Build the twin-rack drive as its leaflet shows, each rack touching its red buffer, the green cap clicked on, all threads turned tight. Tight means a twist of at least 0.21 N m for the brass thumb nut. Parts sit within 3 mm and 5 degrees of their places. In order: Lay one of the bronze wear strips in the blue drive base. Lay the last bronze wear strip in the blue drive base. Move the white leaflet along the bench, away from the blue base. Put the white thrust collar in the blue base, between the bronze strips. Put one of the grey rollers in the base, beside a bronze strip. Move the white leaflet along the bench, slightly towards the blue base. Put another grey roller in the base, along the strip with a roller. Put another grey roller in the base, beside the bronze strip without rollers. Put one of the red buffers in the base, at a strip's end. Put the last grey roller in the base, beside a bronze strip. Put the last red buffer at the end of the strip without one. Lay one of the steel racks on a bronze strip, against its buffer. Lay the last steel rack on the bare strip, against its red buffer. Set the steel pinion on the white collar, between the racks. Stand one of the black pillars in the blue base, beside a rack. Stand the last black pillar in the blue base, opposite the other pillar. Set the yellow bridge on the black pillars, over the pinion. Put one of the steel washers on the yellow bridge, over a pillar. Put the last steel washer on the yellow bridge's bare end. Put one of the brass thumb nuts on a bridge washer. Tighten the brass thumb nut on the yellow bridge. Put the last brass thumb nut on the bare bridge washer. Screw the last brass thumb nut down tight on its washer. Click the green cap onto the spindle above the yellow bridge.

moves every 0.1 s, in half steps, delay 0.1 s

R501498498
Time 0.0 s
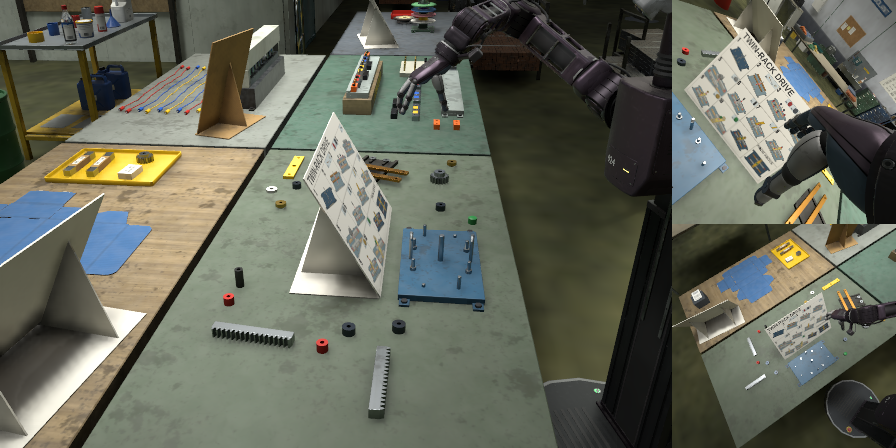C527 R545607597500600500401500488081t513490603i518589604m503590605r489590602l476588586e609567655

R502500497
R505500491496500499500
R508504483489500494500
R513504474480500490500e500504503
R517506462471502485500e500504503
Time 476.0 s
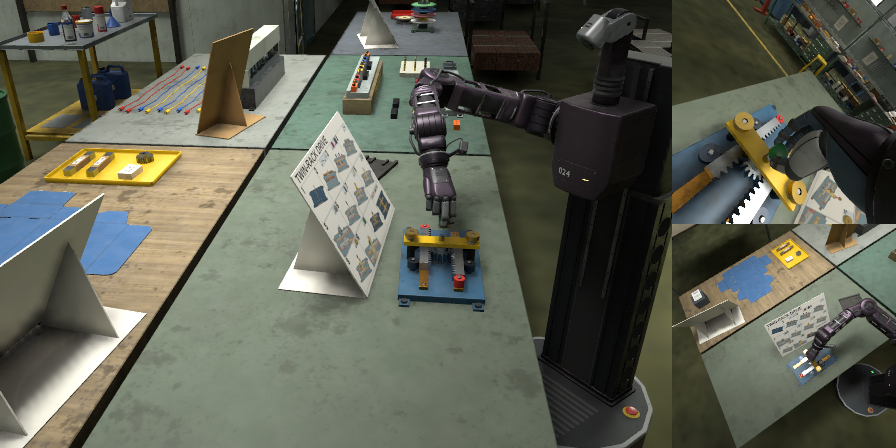C527 R552656552500600500513500401012t513527604i520552605m504551605r491535547l482535542e558608641

R501518498
hold
hold
hold
R503502500497500500500
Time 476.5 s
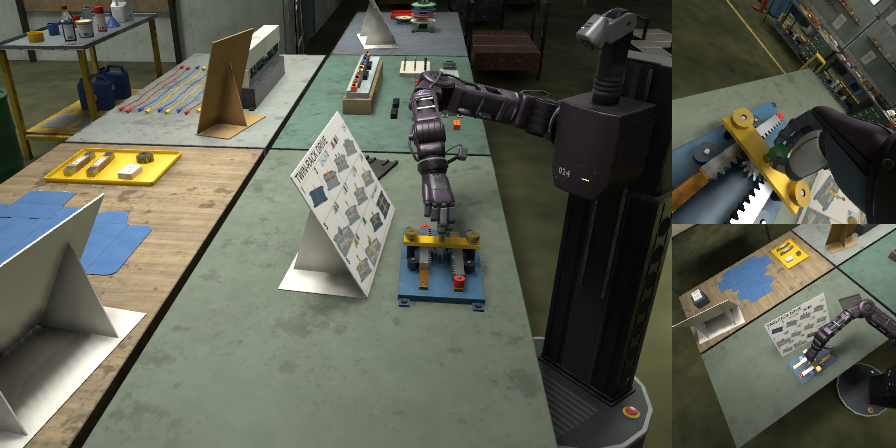C527 R552659551500600500512500401012t513527604i520552605m504551605r491535547l482535542e557609639

R502506501494500498500
R503508502491500498500
R503508502491500498500
R504508501
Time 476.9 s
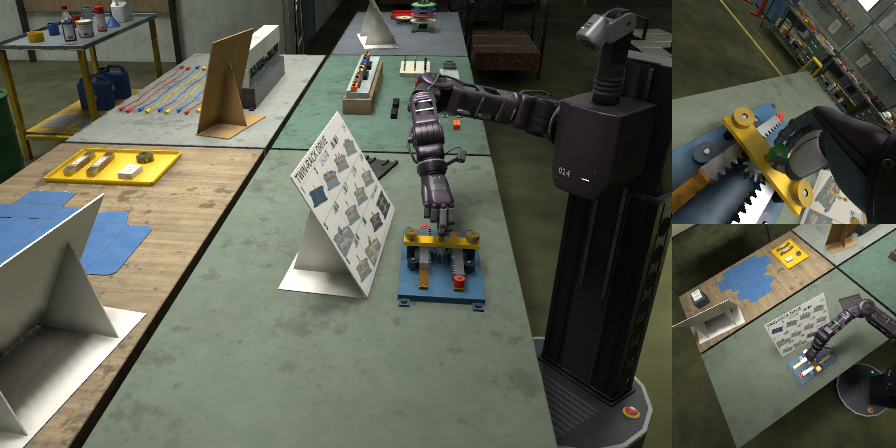C527 R552660552501600495512495401012t513527604i520552605m504551605r491535547l482535542e556611642

R503508500
R503508500
R503508500
hold
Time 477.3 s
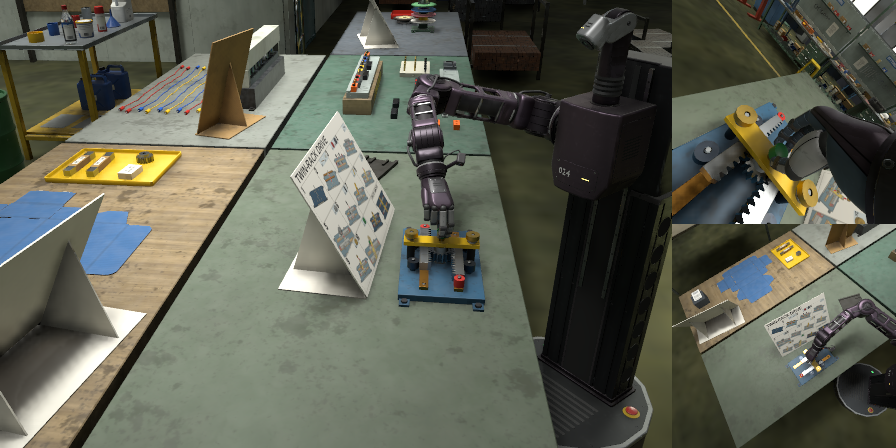C527 R552662552501600494512494401012t513527604i520552605m504551605r491535547l482535542e556612642

hold
hold
R503504500
R503510500499500502500t501525490i497484494r500501500
R503514500
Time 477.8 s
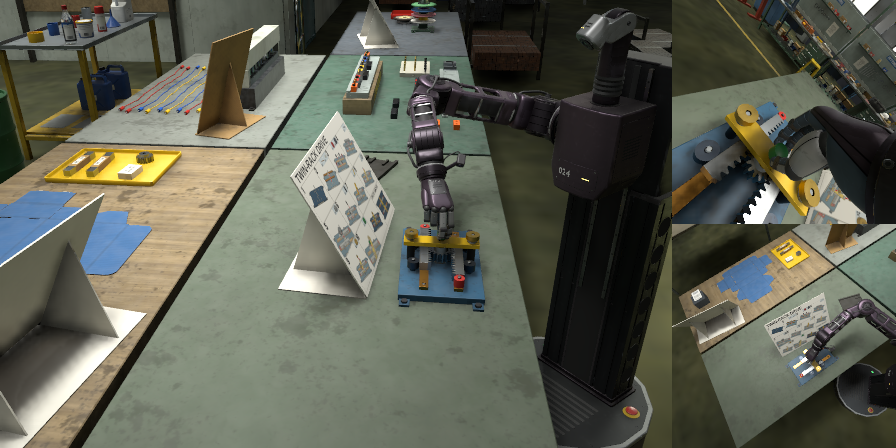C527 R552663552501600494512494401012t512527604i520551605m504551605r491535547l482535542e556613642

R503514500
R502516501
R502520501
hold
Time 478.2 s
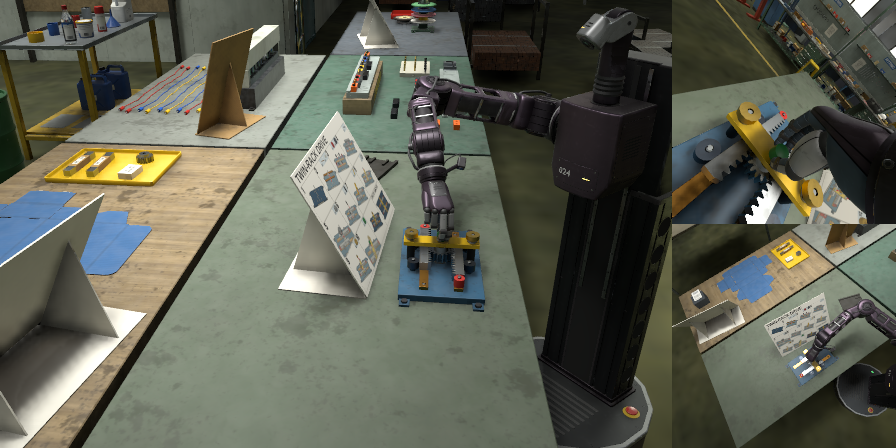C527 R552664552500600493512493401012t512526604i519551605m503551605r491536547l482535542e556613642

hold
R500514500
R500510500
R501506498500500500500
R503500500
R503498500
R503496500
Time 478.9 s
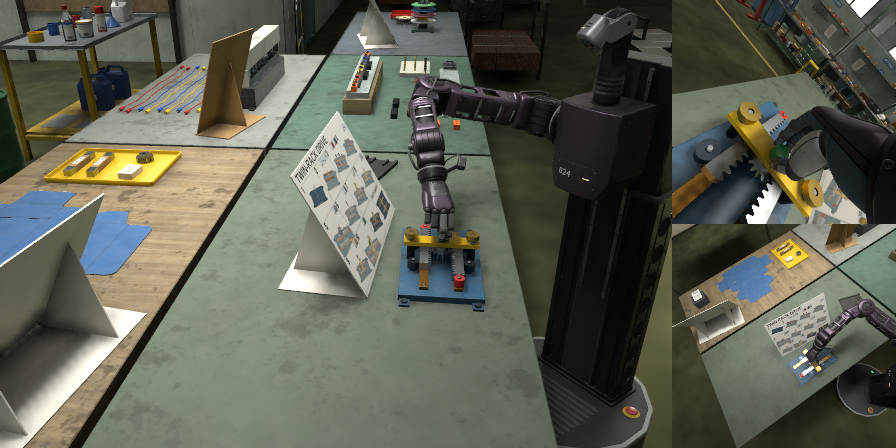C527 R553664552500600492512493401012t511526604i519551605m503551605r491536547l482535542e556613643

hold
R503496500
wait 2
Rt501514495i499492497m501493497
Rt500500499i500499500m500499500
Rt500498500i500502500m500502500
Rt500496500i500504500m499504500
